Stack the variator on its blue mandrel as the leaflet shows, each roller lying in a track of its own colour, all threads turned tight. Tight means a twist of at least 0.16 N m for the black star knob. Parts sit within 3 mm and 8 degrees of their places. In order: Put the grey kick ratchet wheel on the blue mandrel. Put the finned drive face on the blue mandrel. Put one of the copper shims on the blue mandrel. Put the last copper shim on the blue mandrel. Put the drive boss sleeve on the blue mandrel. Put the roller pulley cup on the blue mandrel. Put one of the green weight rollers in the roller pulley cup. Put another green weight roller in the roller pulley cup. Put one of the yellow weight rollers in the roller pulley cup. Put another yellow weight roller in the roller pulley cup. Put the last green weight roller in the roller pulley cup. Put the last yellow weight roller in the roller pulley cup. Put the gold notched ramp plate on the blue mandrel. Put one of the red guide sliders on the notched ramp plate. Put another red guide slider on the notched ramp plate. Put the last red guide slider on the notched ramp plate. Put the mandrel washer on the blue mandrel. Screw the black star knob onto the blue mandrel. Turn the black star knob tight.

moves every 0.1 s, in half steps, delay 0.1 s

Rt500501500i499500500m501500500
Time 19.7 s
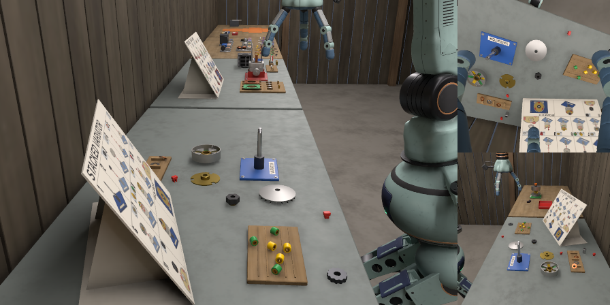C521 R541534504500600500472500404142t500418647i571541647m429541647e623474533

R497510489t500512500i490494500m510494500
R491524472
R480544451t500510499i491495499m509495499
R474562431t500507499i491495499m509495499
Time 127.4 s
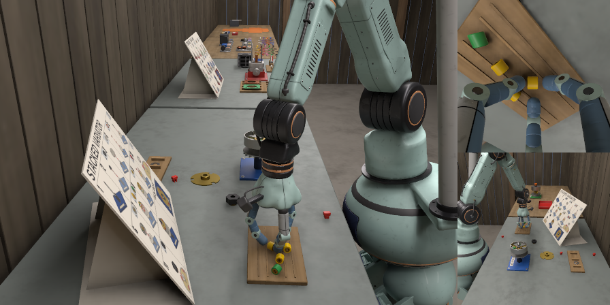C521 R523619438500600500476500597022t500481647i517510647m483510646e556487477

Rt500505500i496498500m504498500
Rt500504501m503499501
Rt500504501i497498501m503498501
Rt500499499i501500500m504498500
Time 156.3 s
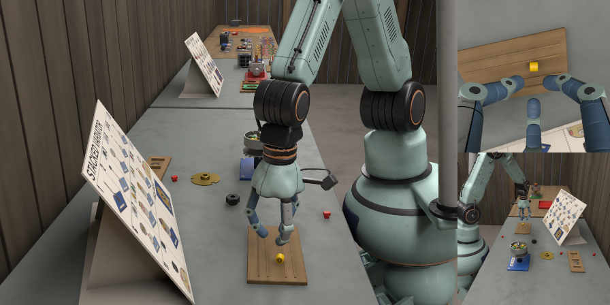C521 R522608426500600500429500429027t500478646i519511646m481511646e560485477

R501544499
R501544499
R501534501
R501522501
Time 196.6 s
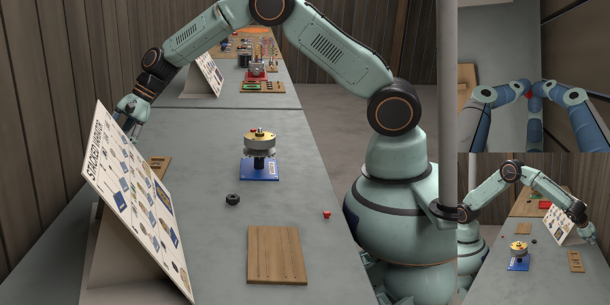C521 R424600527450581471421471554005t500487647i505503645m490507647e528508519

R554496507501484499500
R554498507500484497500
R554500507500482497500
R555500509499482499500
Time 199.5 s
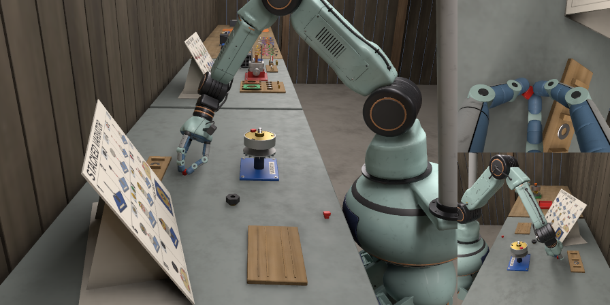C521 R469620532467581452406471516011t500484647i507504645m487509647e536503529

Rt500498500i507504501m496501500
Ri504502501m499500500
hold
hold
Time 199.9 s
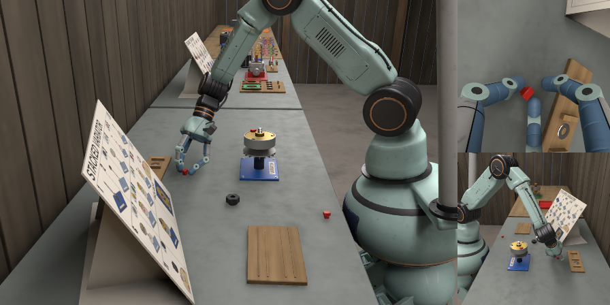C521 R469620532467581452406471516025t500479647i517510646m482511647e536503529

R500482500t500497500i503502500m498501500
R500464500501498499500
R500464500508494500500t500498500m498501500
R497472500518488498500
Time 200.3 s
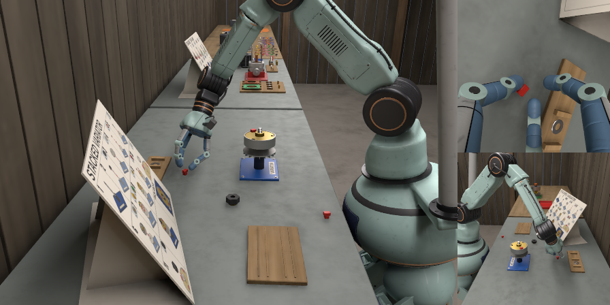C521 R469615532468582452405471514030t500477647i520511646m481512647e537501528

R494476500532476492500
R492474500545466488500
R492476500552460483500
R490480502553458482500
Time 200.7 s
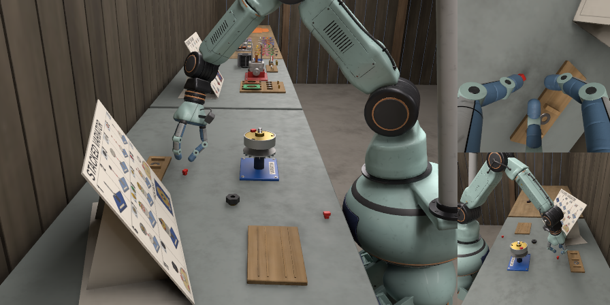C521 R468610533481594471404477487031t500476647i520512646m480512647e540497522

R492486503545462482500
R492492503534468482500
R496506502520480488500
R499516501511492494500
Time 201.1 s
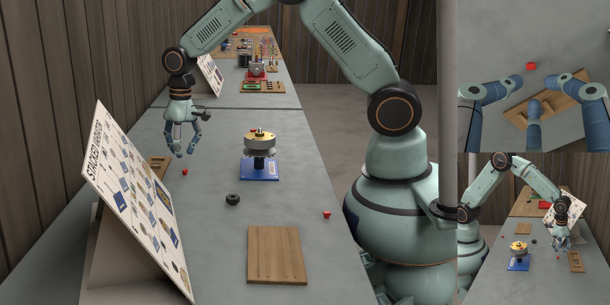C521 R467608534498600497409497458031t500476647i520512646m480512647e538497514

hold
R500504500
hold
hold
R501516499500492500500
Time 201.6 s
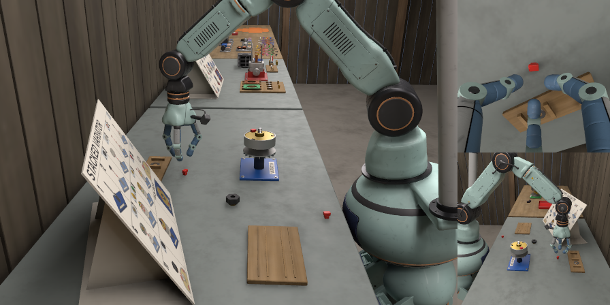C521 R467610534500600500410500457031t500476647i520512646m480512647e536498514

R500532497500486500500
R499540499500488500500
R500542500499492499500
R501534499
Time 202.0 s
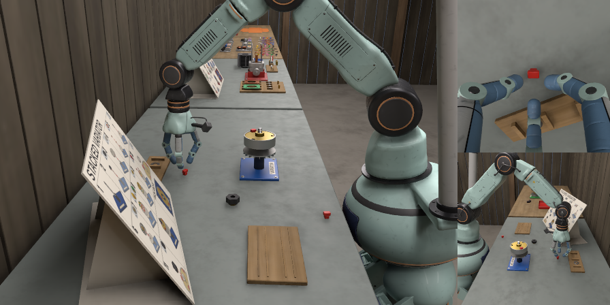C521 R467618534501600500414500449031t500476647i520512646m480512647e532502514

R501526499
R500512500
R500504500
hold
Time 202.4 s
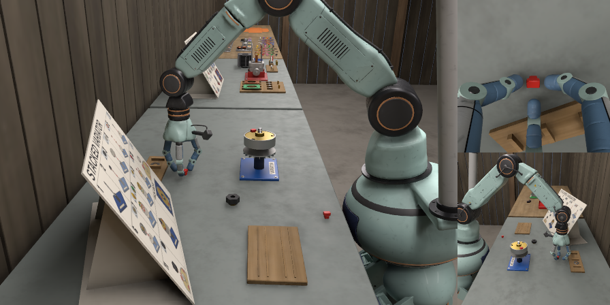C521 R467621534501600500414500449031t500476647i520512646m480512647e531503515

R500500500
hold
hold
R501498501
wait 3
Rt500511500i491495500m505497500
hold
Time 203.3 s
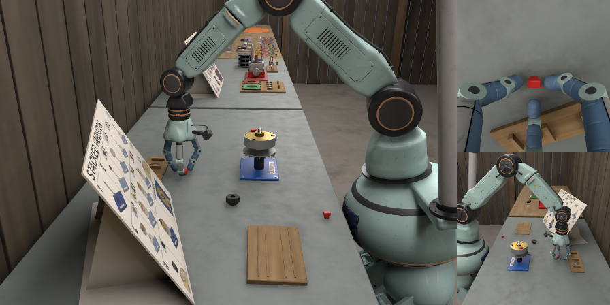C521 R467621534501600500414500449031t500476647i520512646m480512647e531503515

Rt500506500i496497500m505497500
Ri500499499m505496499
Rt500504499i497497499m502498499
Ri496497499m501499499
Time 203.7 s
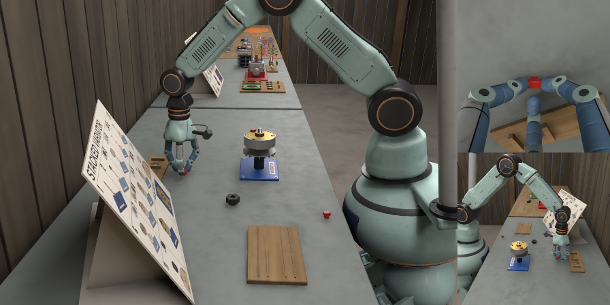C521 R467621534501600500414500449018t500484647i515510647m486508647e531503515

hold
Ri496497498
Rt500503498
hold
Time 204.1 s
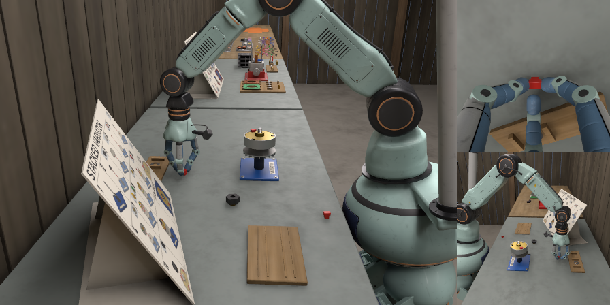C521 R467621534501600500414500449015t500486648i514510648m487507646e531503515

hold
R500484500
R500468500500498500500
R506452500501490501500
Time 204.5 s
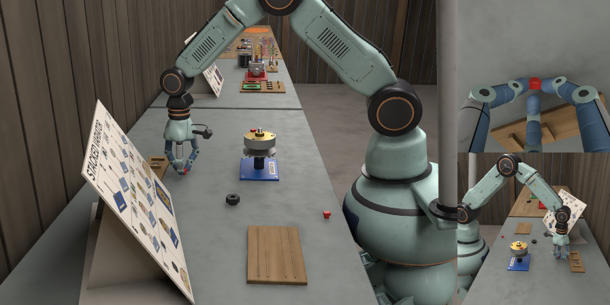C521 R467619534501600500414500449015t500485647i514510647m487507646e533502514

R514444500503482500500
R531436496504468496500
R547436495506454494500i498495498
R558442494506446494500
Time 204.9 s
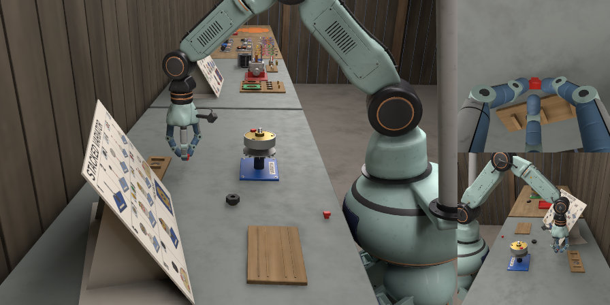C521 R471608534501600502422502437015t500485647i514510647m487507646e539496513

R564450494505442491500
R564456494505440489500
R562458493504438487500
R562460493504438487500
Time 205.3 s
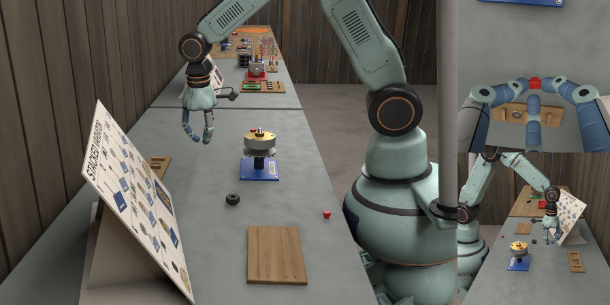C521 R484596533504600508457509410015t500485647i514510647m487507646e552486509

R564460494504440487500
R566462494503440486500
R569462494501442487500
R568466493501450487500
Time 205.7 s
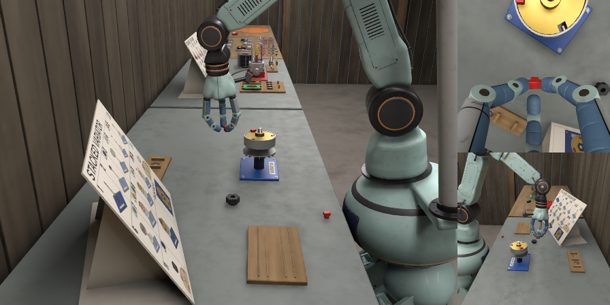C521 R498587531509599513503513401015t500485647i514510647m487507646e565480505

R565476493501456487500
R551500496501468490500
R537520496501478493500
R520530500500486494500
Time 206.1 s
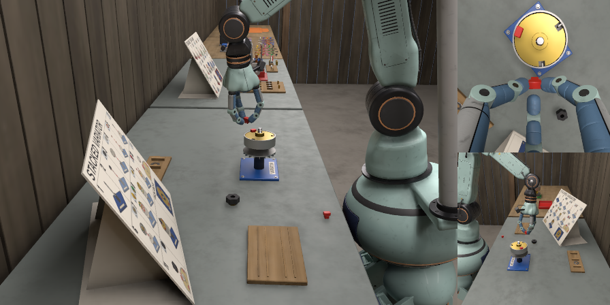C521 R512583530511598518536512408015t500485647i514510647m487507646e577476502

R506530500500492497500
R500520500
hold
hold
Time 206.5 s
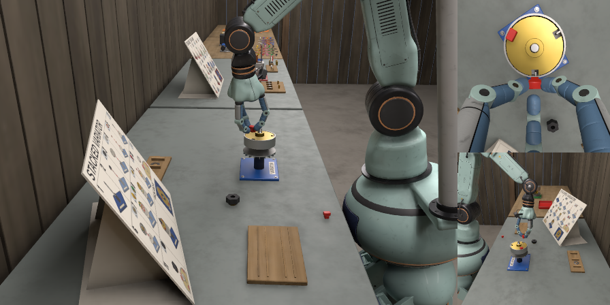C521 R515589530512597519543512411015t500485647i514510647m487507646e575476503

hold
R503510503499498499500i495495498m502499499
R506520506500498497500t500505498i494494497m503499498
R504522504501498499500
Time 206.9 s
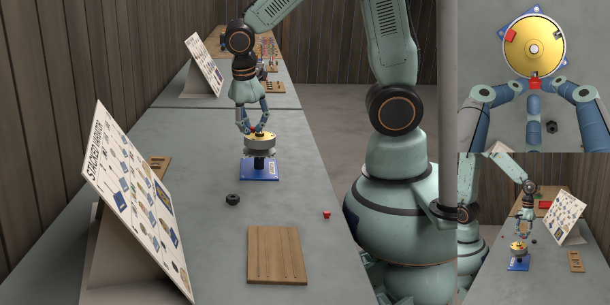C521 R515590530513597518544511411015t500485647i514510647m488507645e575476503

R501518501m502499499
R500510500
hold
hold
